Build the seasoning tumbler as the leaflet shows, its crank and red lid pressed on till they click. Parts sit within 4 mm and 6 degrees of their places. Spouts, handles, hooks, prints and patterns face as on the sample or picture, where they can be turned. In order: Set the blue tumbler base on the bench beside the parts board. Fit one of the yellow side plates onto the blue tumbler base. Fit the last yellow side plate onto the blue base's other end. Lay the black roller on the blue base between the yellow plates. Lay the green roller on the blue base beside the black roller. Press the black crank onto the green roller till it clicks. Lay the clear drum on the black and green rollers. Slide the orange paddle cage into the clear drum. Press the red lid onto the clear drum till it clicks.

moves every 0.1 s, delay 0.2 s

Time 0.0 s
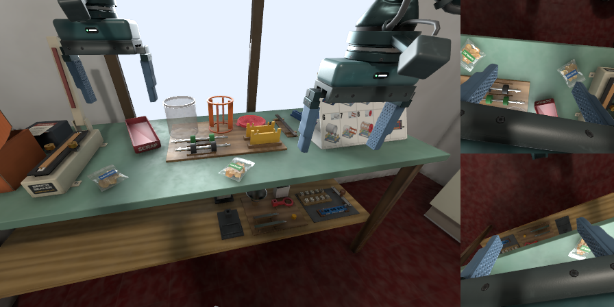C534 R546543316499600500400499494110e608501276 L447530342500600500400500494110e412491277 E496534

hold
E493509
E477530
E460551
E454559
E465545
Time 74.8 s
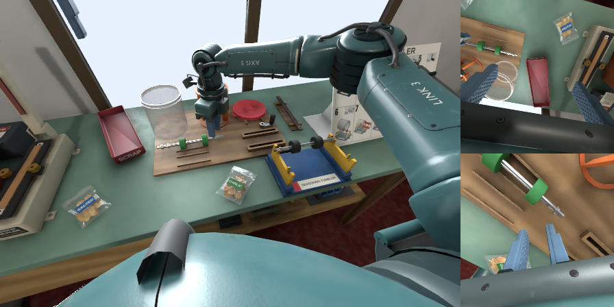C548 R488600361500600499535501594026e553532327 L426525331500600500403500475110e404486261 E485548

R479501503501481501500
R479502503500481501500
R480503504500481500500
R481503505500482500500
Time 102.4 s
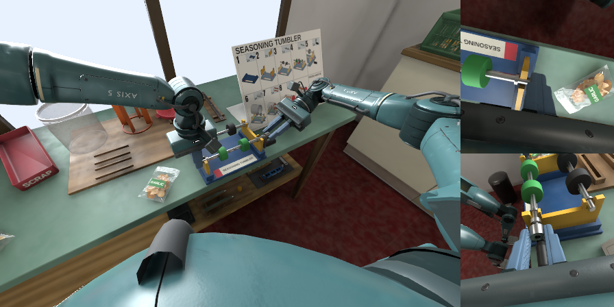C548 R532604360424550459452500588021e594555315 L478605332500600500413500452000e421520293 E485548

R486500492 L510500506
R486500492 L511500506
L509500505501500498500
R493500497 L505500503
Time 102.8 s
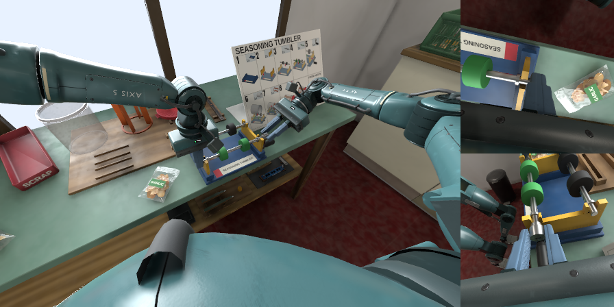C548 R530604359425552460452499588022e595553315 L478605332498600499413498451000e423520294 E485548

R497500499 L502500501
R500500500 L499500499
R502500501 L497500498
hold
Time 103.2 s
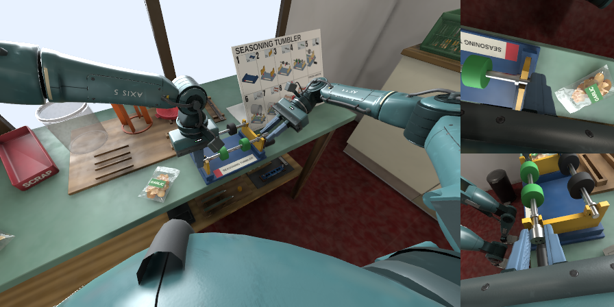C548 R529604359425552459452499588021e595553315 L478605332498600499413498451000e423520294 E485548

hold
R501500501
hold
R501500501500500500511
hold
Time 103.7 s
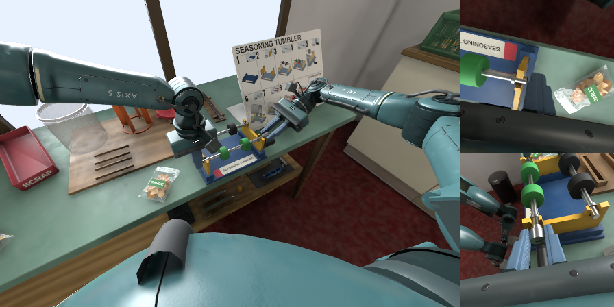C548 R530604359425551458451499587021e595554315 L478605332500600500413500451000e421520293 E485548

hold
hold
hold
hold
R507494504500500500494 L492495496501498500500
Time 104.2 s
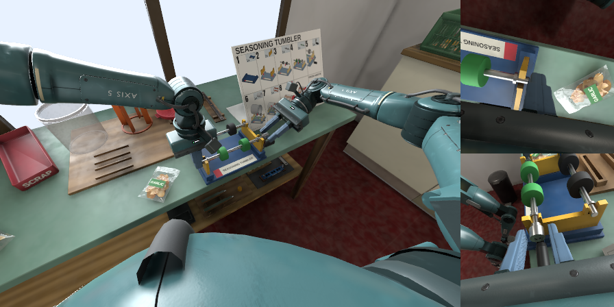C548 R530604359425551458451499587032e594554315 L478605332500600500413500451000e421520293 E485548

R512488508501500498500 L483489492502495500500
R507483510503501494500 L478481492504490501500
R497480509505501490500 L478475494505486501500
R486476510506501486500 L478470496506483501500e484472481
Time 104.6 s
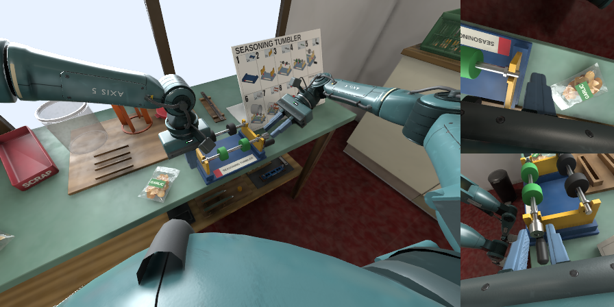C548 R533601362426553459451499587026e594552315 L473602330500600502415501447000e417518291 E485548

R477473509507501483500 L478469497507482501500
R469474508508501482500 L478469497507482500500
R466478505508502482500 L477469496507483500500
R463483503508502482500 L477468496507483499500
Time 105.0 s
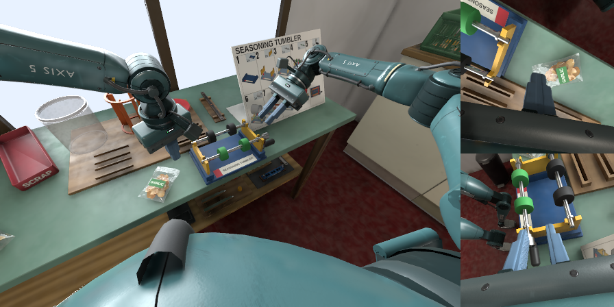C548 R526591366438571466453501588026e593544317 L464589328497599511430506428000e410507283 E485548

R461487501508502482500 L478468496508483499500
R460491499509502482500e466474510 L477469495508483499500e486480472
R460492498509503483500e462473509 L476470495507483498500e486482471
R460492497509503483500 L477470495507483497500
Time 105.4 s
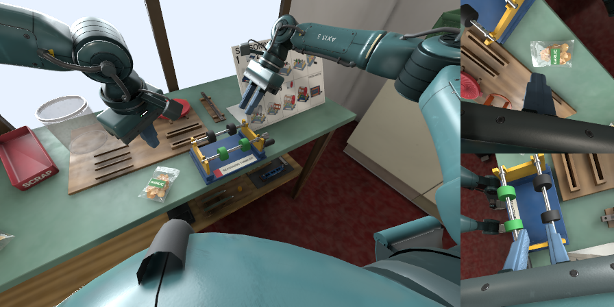C548 R510584367458588476456503590026e582533322 L454576326494597522451516415000e402498273 E485548

R460491497509503483500 L478471495508484497500
R460488498509503483500 L481476497507486498500
R463484500509503483500 L486482498505490498500
R469484501507502486500 L493490499502495499500
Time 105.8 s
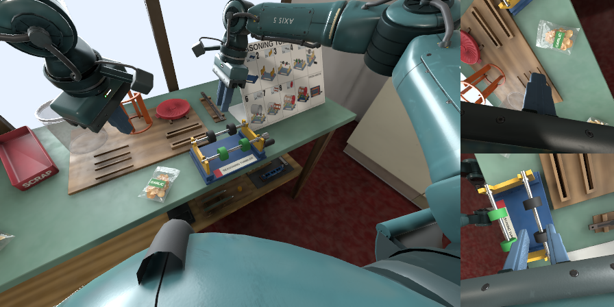C548 R493580366481598490460502592026e565523325 L445563324492595531473528408000e396492260 E485548

R477486501505501490500
R488492501503501495500
R496497500
hold
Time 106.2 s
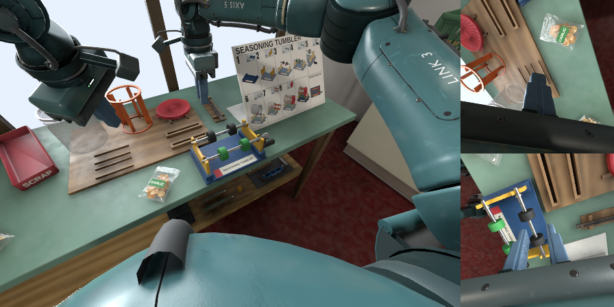C548 R481574367499600499463501593026e544517324 L442560324491594533480531407000e394491256 E485548

hold
B501500501
B504502508
B509504520
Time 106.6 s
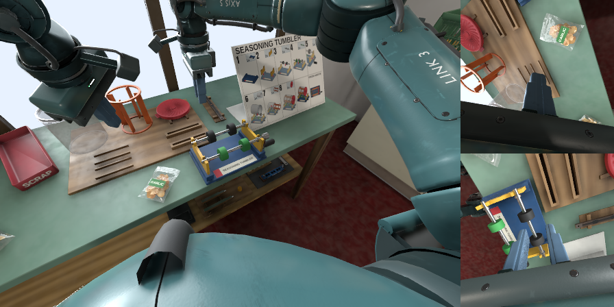C548 R481574367499600499463500593026e542516323 L442560324491594533480531407000e394491256 E485548

B516506536
L498501501500499500500 B523509550
B529512561
B532513568
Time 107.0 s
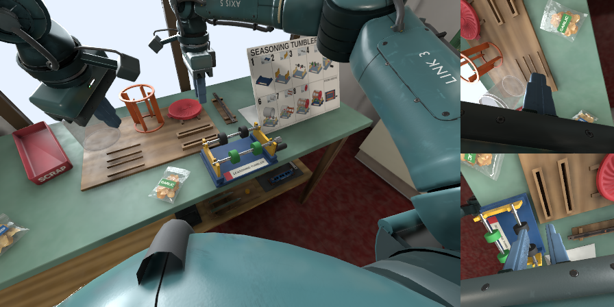C548 R481574367499600499463500593026e544517322 L442560324491594533480531407000e395491257 E485548

L499500500 B534514573
B534515575
B533515574
B531513569
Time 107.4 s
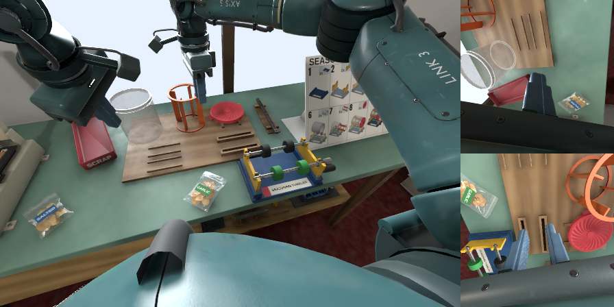C548 R481574367499600499463500593026e546517320 L442560324491594533480531407000e396491257 E485548

B527511560
B522509549
B516506536
B510503521
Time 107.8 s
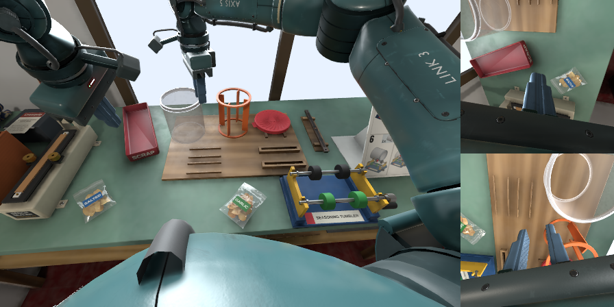C548 R481574367499600499463501593026e544517321 L442560324491594533480531407000e395491257 E485548

hold
hold
hold
hold
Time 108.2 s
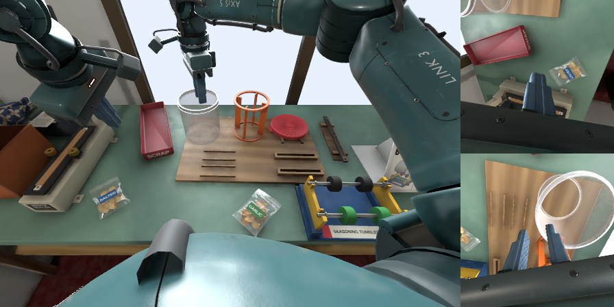C548 R481574367499600499463501593026e542517323 L442560324491594533480531407000e394491256 E485548

hold
hold
hold
R500514501
R500527503501500500500
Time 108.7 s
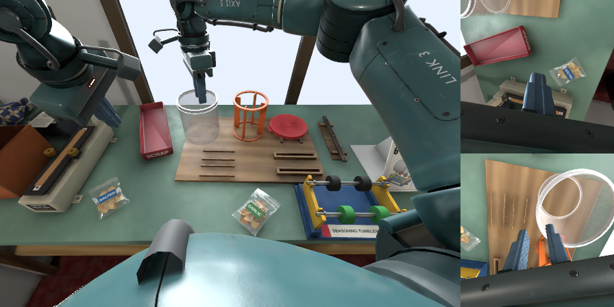C548 R481574367499600499463500593026e542517323 L442560324491594533480531407000e394491256 E485548

R500533503
R500529502
R500526500
R500523500
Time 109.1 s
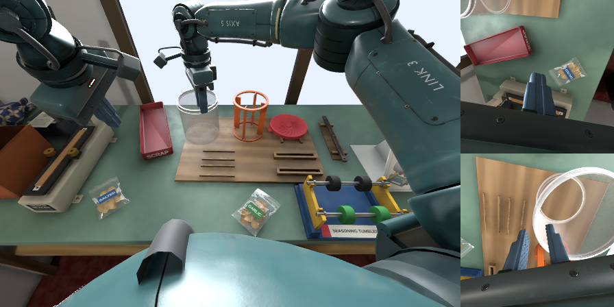C548 R481584367499600500463500593026e542521324 L442560324491594533480531407000e394491256 E485548

R499515500
R500508500
hold
R500501500
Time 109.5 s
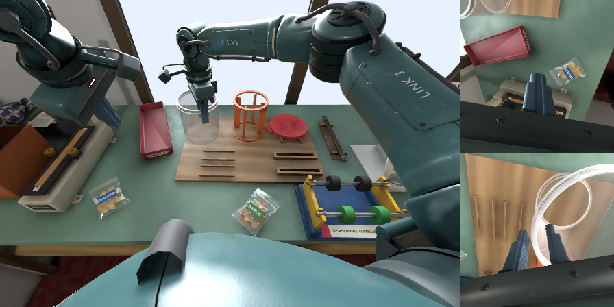C548 R481592367499600500463500593026e542525325 L442560324491594533480531407000e394491256 E485548

hold
R500500500500500500474
hold
hold
hold
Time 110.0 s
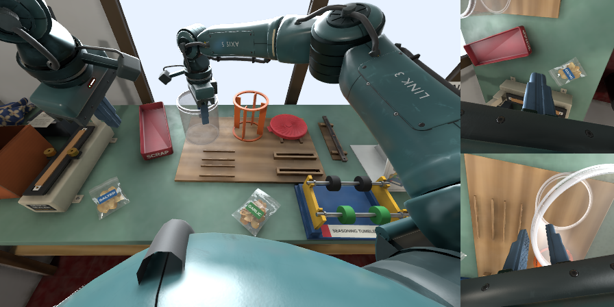C548 R481593367499600500463500593023e542526326 L442560324491594533480531407000e394491256 E485548

hold
hold
hold
hold
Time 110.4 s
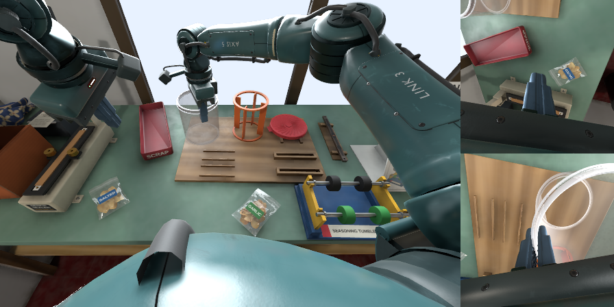C548 R481593367499600500463500593004e542526326 L442560324491594533480531407000e394491256 E485548

R500490500
R501482498500500501500
R506481491501500505500
R513488482501500509500
R523491472500501513500
